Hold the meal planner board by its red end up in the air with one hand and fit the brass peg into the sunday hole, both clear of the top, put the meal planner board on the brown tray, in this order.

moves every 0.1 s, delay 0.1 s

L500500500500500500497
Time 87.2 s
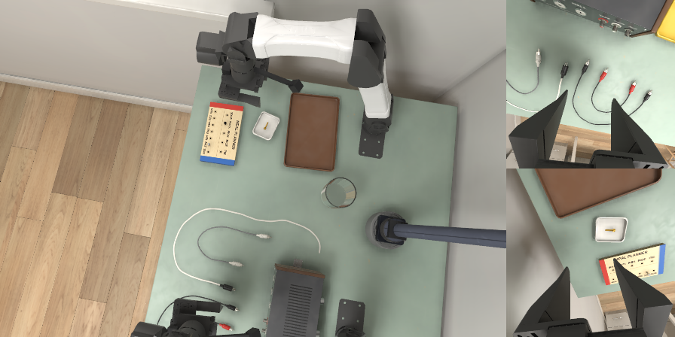C579 R504713341503600499483499401075 L476715196502600500481501402075

R495503500498499502500 L499501506501503501500
R486507499494498504500 L498502517503507503496
R477513499490496506500 L496504528504511505500
R469517499487495508500 L495505538506515506496
R465518499485494509500 L495505543507517508500
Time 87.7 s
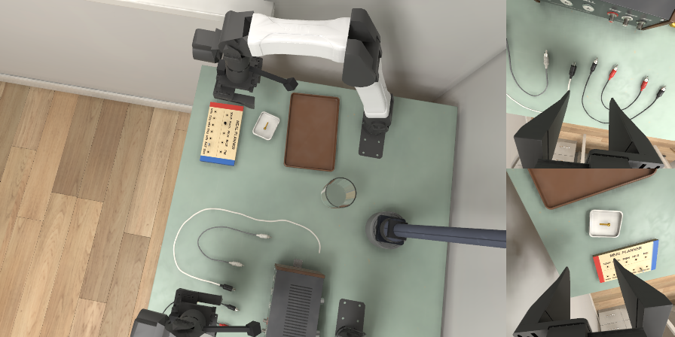C579 R498716341497599489487489401075 L475716203498600504471503404064

R464518498484494510497 L494506545507518508496
R464518499484494510500 L494506545507518508500
R464518499485494510500 L494505544507518508496
R468516499487495509500 L495506544507518507500
R476512499490496507500 L495509545506518507496
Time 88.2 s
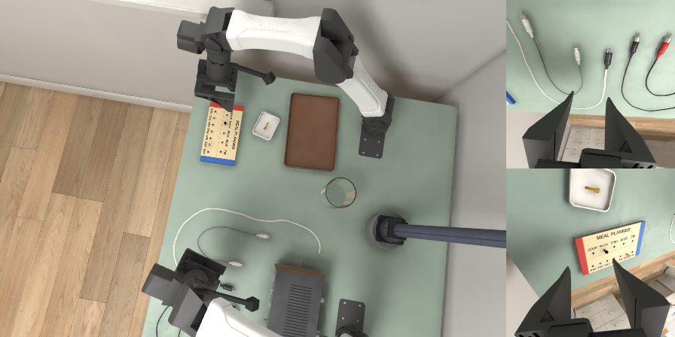C579 R481725340484592463501463407072 L472719225487597518443508418056

R486507499494498504500 L495510545506518507500
R492504500497499502500 L494508545507518507496
L493506545507518508500
L492506547507518508496
L494507546507518508500
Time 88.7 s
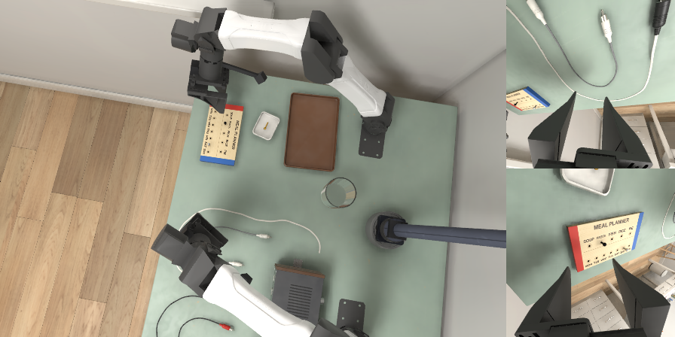C579 R476727339481588456505456410072 L469722246483593533421507440044

L494507546507518507496
L495507546507519507500
L494507547507519508496
L495507546507518508500
L495507546507518508496
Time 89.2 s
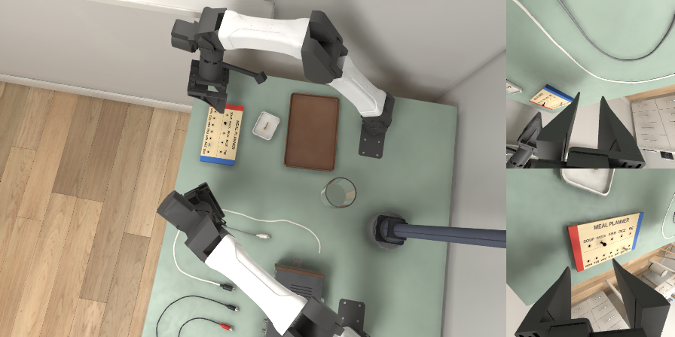C579 R476727339481588456505456410072 L466725268484586549406501467036

L495507546507518507500
L496507546506518507500
L496507540506516507500
L497506531505512505500
L498504519503508503500
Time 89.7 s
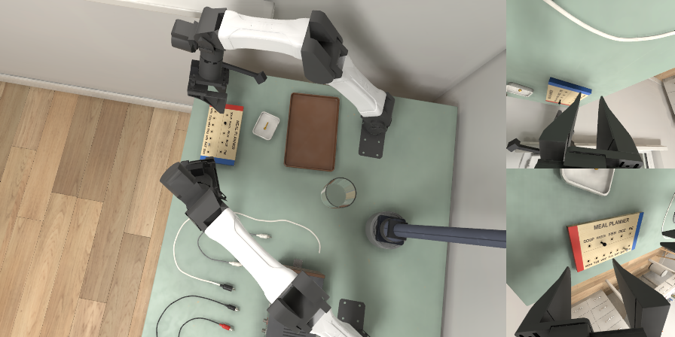C579 R476727339481588456505456410072 L464728288489578561401491494032

L499503510501504501497
L501502503500502500497
hold
hold
R498509500500496501500 L505513513501505503500
R496517499500494502500 L506521523501509505500
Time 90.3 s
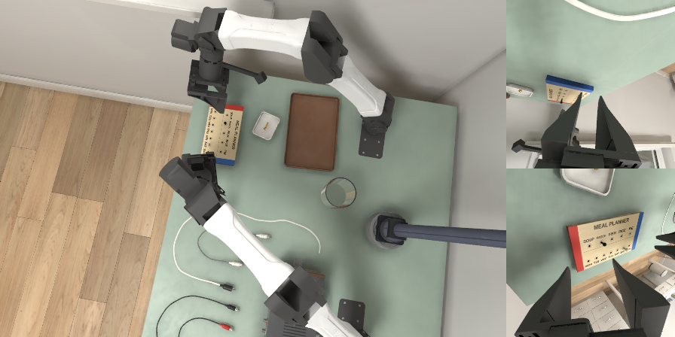C579 R476727339481588456505456410072 L463728292491577563401489498029

R496519499500495502500 L506523522501508504500
R498516496 L504518512
R500515495500499499500 L501511505
R502515496 L500509503
R503514496500500498500 L503516496497500498500
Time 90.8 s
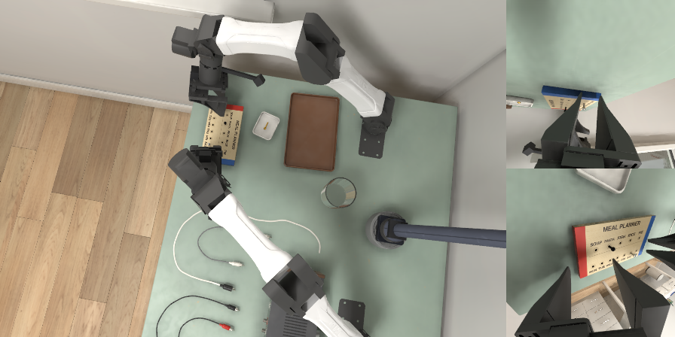C579 R475734338482588456511457410072 L465735299492576565401484506029

R503512494500500497500 L506526489493500496500
R503511487499499497500 L510531488492500495500
R502509479497498497500 L515538487490501493500
R503507472494498497500 L516540488491501492500
R503504468491497497500 L519540492492502492500
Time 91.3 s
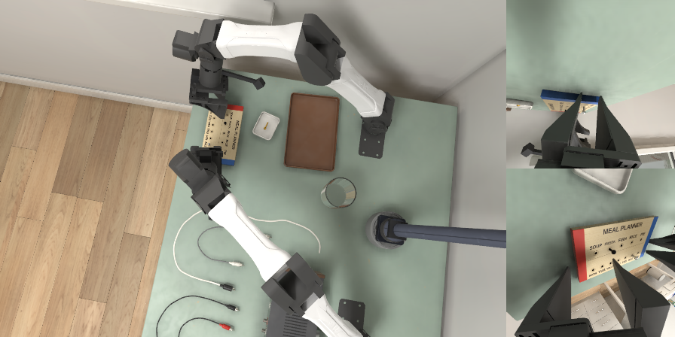C579 R475735337482588456511457410072 L465737299493577564401485507029

R503500466489497498500 L522537499494503492500
R502495461487496498500 L525534505497505492500
R502493460486496498500 L525533506
R501491460486496500500 L525534506
R502487459487494507500
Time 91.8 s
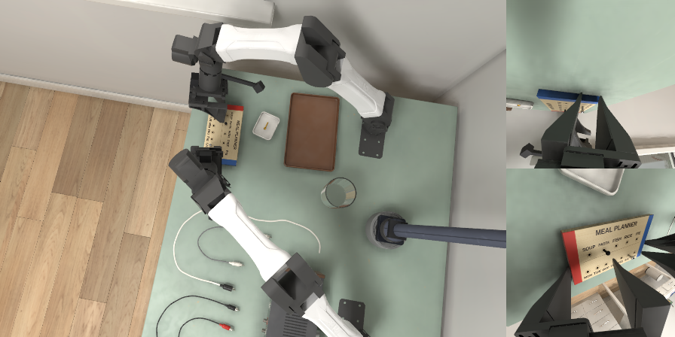C579 R475734334483587454511455411072 L465737299494576564401485507029

R505483458488491514500 L524533508498505493500
R507480458488489518500
R508478457487488519500 L525533508
R510478455486487519500 L525533509
R512479454486485518500 L525533510
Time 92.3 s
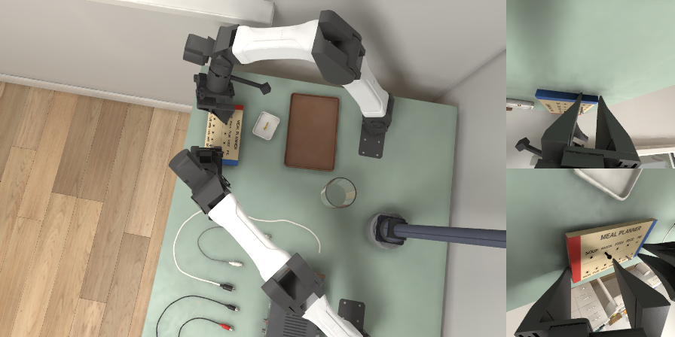C579 R475733334467584457526464410073 L466737299493576564401485507029

R514481454486484517500 L525532511499506493500
R515484453485484515500 L525531512
R514487453482489510500
R512489453479495504500
R511490453476500499500 L525532512
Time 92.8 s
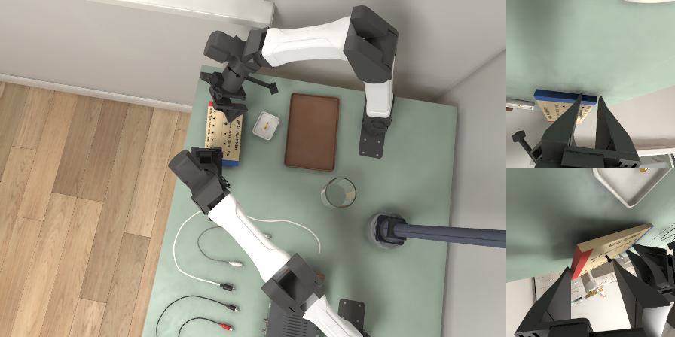C579 R477729333448573456543477413072 L466737298494577564401486507029

R510490453475503497500 L525532512
R509490453474505496500 L525532512498505493500
R508489455475505495500 L526533511
R507487457478506496500 L525533510498505493500
R505485460481507496500 L525534509498505493500
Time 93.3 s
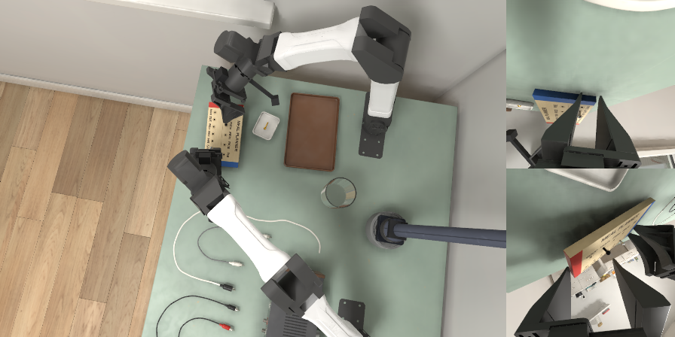C579 R475727332436565459521464409072 L465737297493577563401486507029

R504485462484508497500 L524536508497505493500
R503485465485508498500 L523537505496504493500
R504482468486505498500 L522538504495504493500
R503478472485502497500 L522539502495504493500
R502474472484499497500 L521539500494503493500
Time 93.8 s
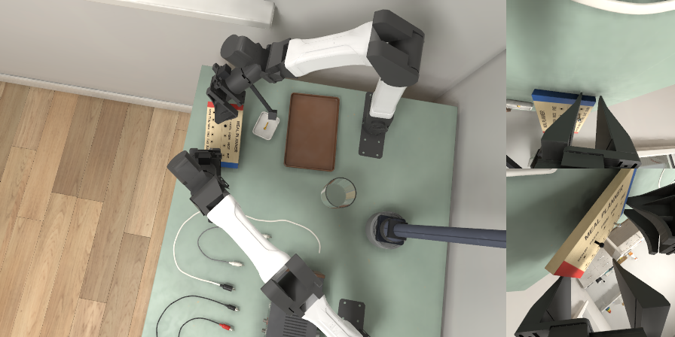C579 R473721329426561472496455411072 L465737297493578563401486506029

R501472472484497498500 L522540497
R501477475
R501485480
hold
hold
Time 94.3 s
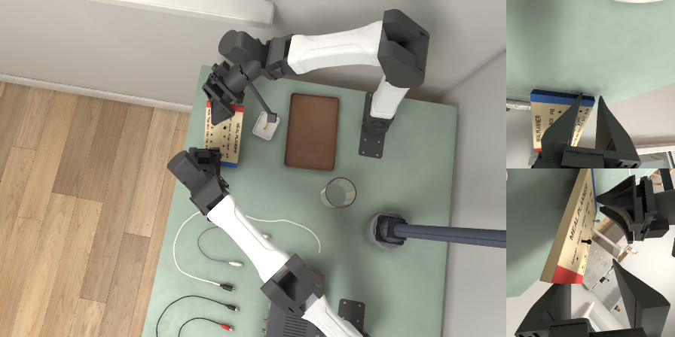C579 R473714324427559466492443418072 L464737298492576564401485506029

hold
R500488488497492494475 L518532496493502493500
R499484486497488488460 L513524498495502495500
R496482485497487484460 L508515500497501497500
R499488485498489483460 L504508501499501499500
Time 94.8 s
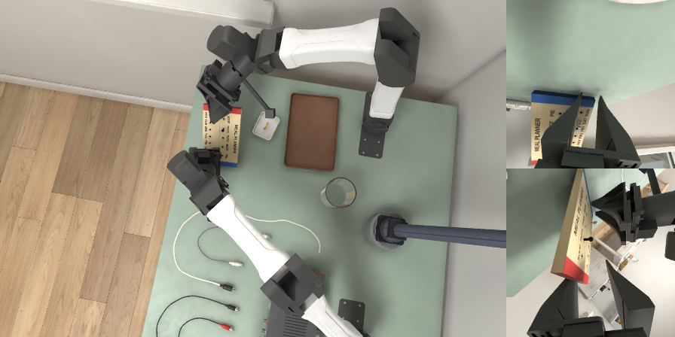C579 R472709323436565460493443418040 L464737298492577564401485506029

R501496490498492487468 L501500497500501500500
R503501496 L500491493501501500500
R504500497 L501480489501501500500
R504496495497499498500 L500470484
R503488498497499499500 L508472485502502501500
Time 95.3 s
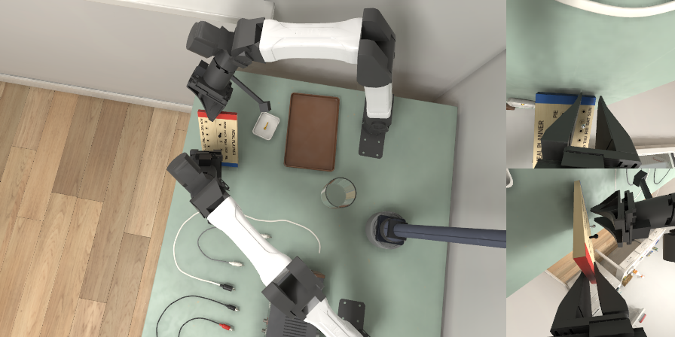C579 R471707321448572455493444418012 L464734295493577564401485507029

R503481497 L523480489502504501500
R501473499 L539489492502507500500
R499469503497500502500 L549494497502509500500
R495470512497500506500 L556495506502511499500
R492474521496501509500 L555495515501511499497
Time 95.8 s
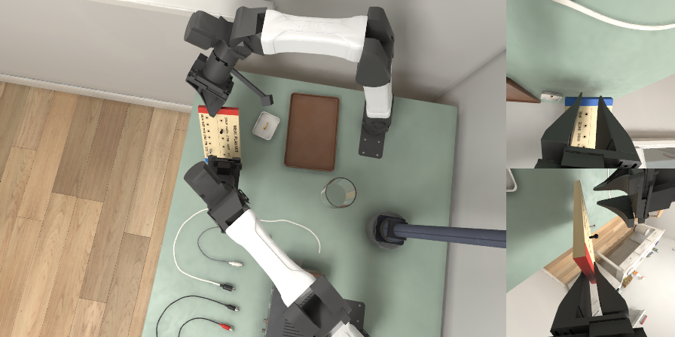C579 R472699322449573454492443418012 L480727291499575566403485516029

R488475531496502513500 L550495525502511499500
R486473535495502515500 L544495533502511499500
R486475531496501514500 L537495539502510499500
R489478522496500511500 L531497545502510499500
R494484511 L526501550501509499500
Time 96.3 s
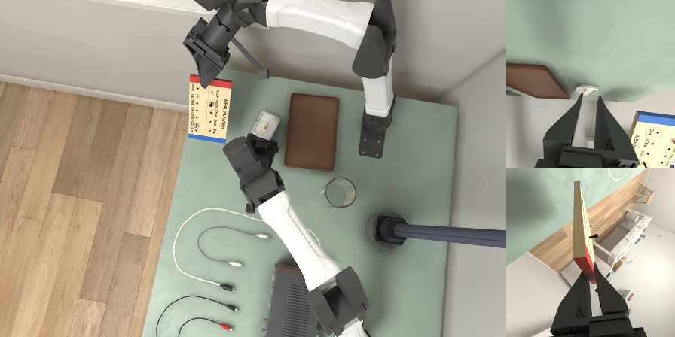C579 R467690338436561454499439421012 L502725306512573567407485533026

R496488503 L522504550500508498500
L517505541499507498497
L512506528499505499497
L508505515
L504504505499501499500
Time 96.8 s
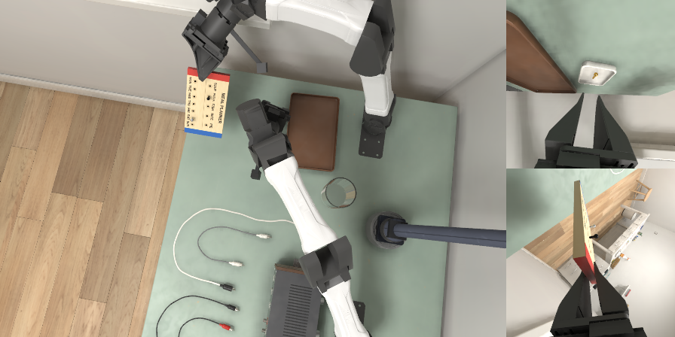C579 R466689340434559454500438421012 L509725325520572567411485543023

L502503501
hold
hold
hold
L495513501499499497500
L490523503499497494500
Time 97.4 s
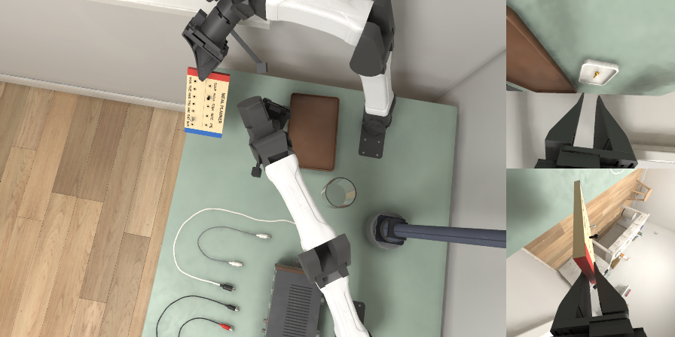C579 R466689340434559454500438421012 L509725326521572566411486543023

L493526503498498494500
L496522501498499495500
L497514501
L497509501500499499500
hold
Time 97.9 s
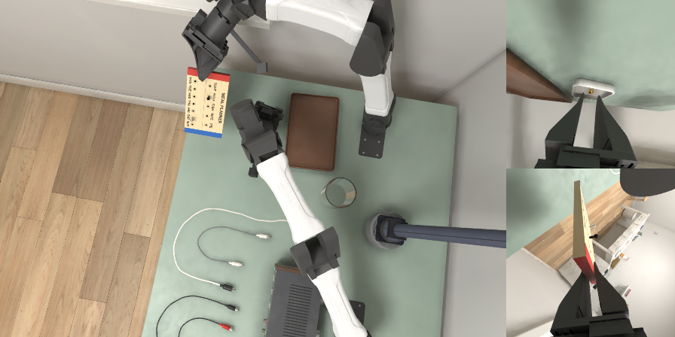C579 R466689340434559454500438421012 L506734327524571566409492542023

hold
hold
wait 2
L502500501500500500493
L505499502501501500490
L502501501
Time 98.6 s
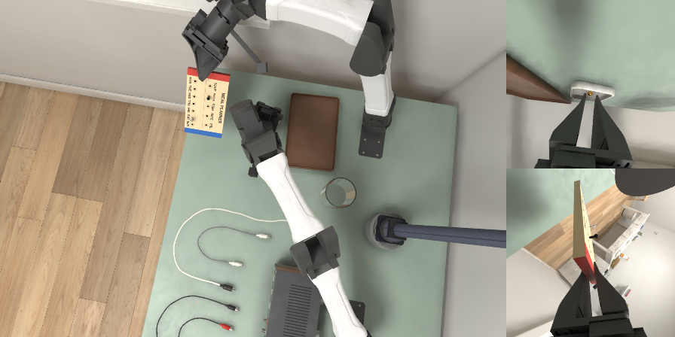C579 R466689340434559454500438421012 L507734328524571566410492542013

L502500500500501500494
hold
L501498501
hold
hold
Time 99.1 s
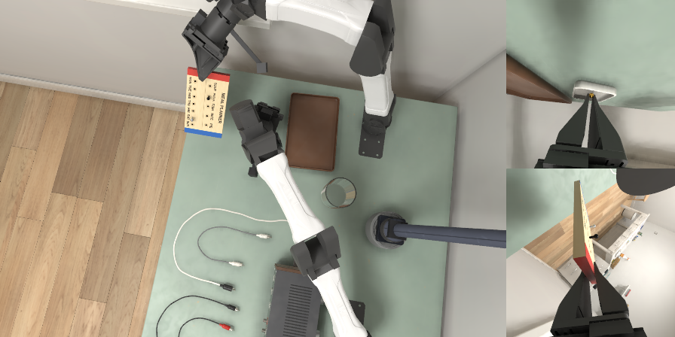C579 R466689340434559454500438421012 L507734328524571566410492542007

L502502501500500500500
L502502500
hold
hold
L502493500
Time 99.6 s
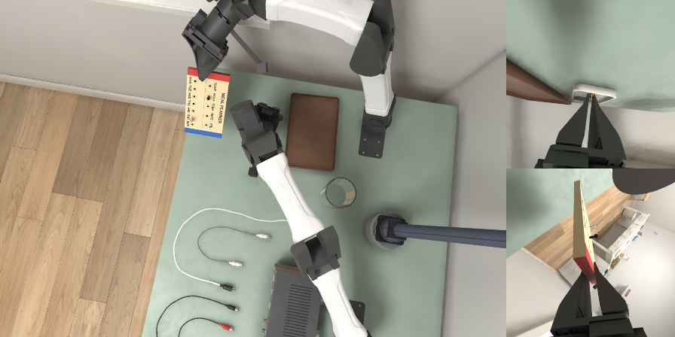C579 R466689340434559454500438421012 L507735328524571566410491542007

L503486499500500501500
L502477500502500503500
L503474498502500503500
L507475490500497499500
R500491497498499504500 L512479481498494494500
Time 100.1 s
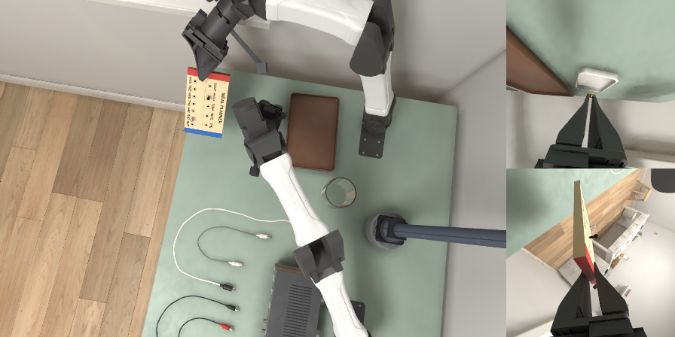C579 R466689340434559454500438421012 L508727327523570567410489542007

R512491494498498506500 L517481472497491490500
R526490490497498508500 L521479470497490487500
R540487486496497511500 L521478469496489486500
R547485484496497514500 L518478470496488485500
R552486484496496514500 L515480469496488485500
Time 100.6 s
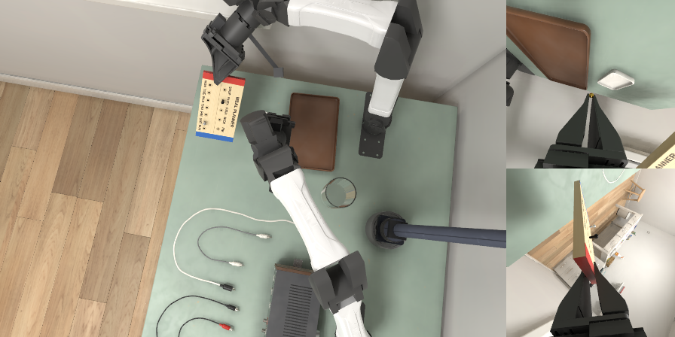C579 R478689337430553451506437423012 L517719314526570566404510527007

R554488484496496514500 L513481469496488485500
R554490484495496513500 L513481472496488485500
R555491484495496513500 L513481475496488485500
R554490484496496513500 L511482477496488485500
R552490485496496513500 L509483478496488485500
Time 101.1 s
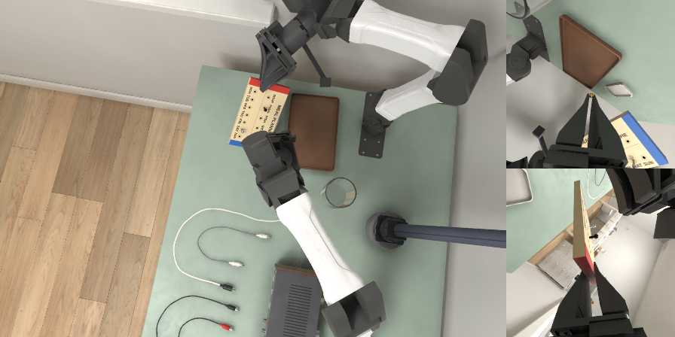C579 R504687331424536446521435427012 L523711300530568567407535505007

R543491487496497511500 L508484480495488485500
R533493490497497508500 L508485481495488485500
R519494493 L506485483495489485500
R509495495 L505486483495488484500
L503487486496488485500
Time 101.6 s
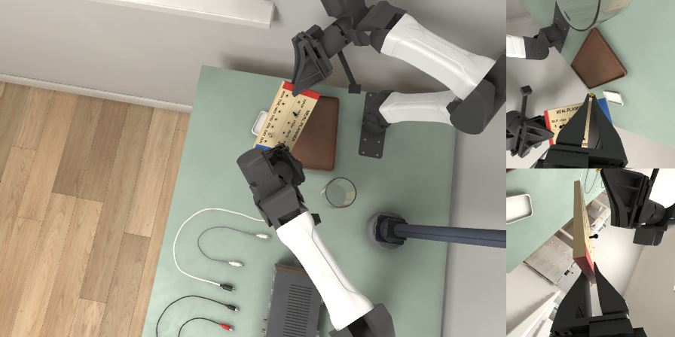C579 R519685328421526444529437429012 L526704291533566567420557484007

L502488487496488485500
L500488490496488485500
L498488491495488485500
L497489492495488484500
L496489494495488484500
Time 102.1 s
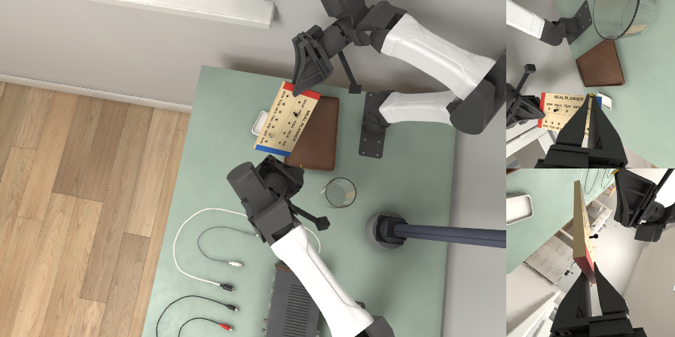C579 R519685328421526444529437428012 L526699287535563569442573464007

L494490496496489485500
L493490498496489485500
L491491500496488485500
L489492503495488485500
L487494505495488485500
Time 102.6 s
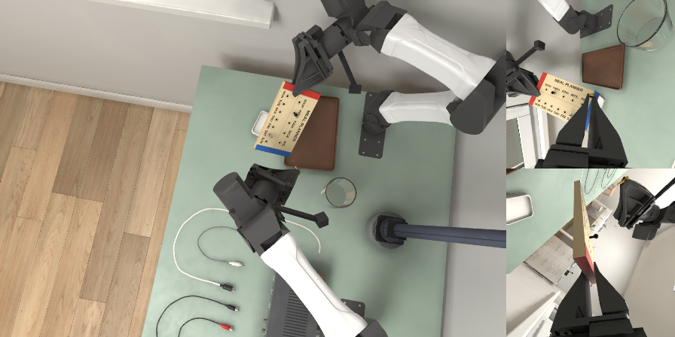C579 R519685328421526444529437428012 L523695285537559572470581449007

L486496507495488484500
L485498507495488484500
L483497510495488485500
L481497512496488485500
L480497513496489485500
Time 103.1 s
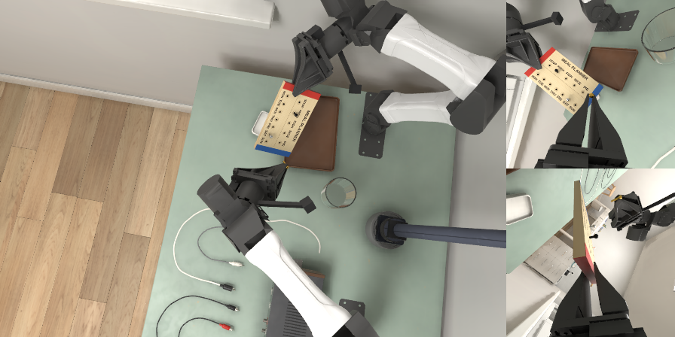C579 R519685328421526444529437428012 L516694289537556574503579439007

L483498511497491488500
L487499509498493492500
L493500505499496495500
hold
hold
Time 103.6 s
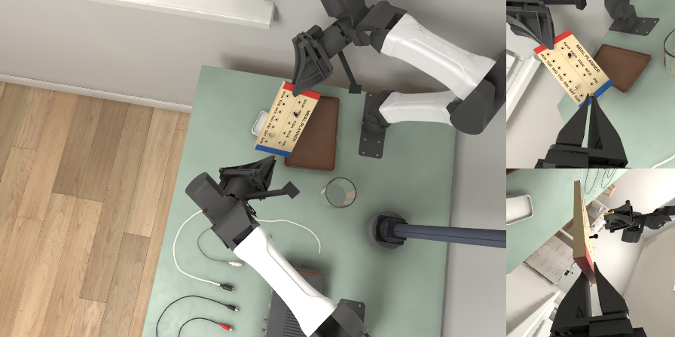C579 R519685328421526444529437428012 L510693293536553576522575437007

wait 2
L496502506499500499500
L495505512498501498500
L494508517496502497500
L497510519495502497500
L498509517496502498500
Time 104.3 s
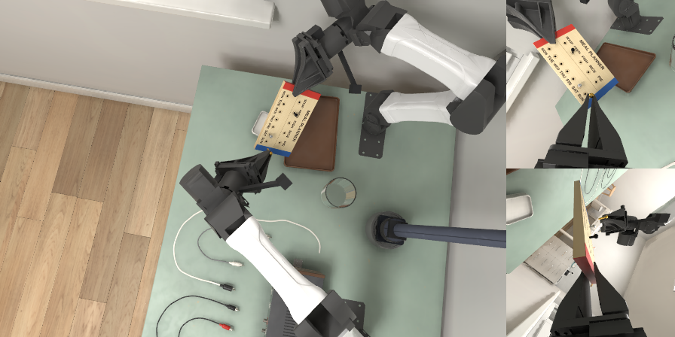C579 R519685328421526444529437429012 L508695298539555574523572435007

L499507512497502498500
L499505507
hold
L501502501
hold
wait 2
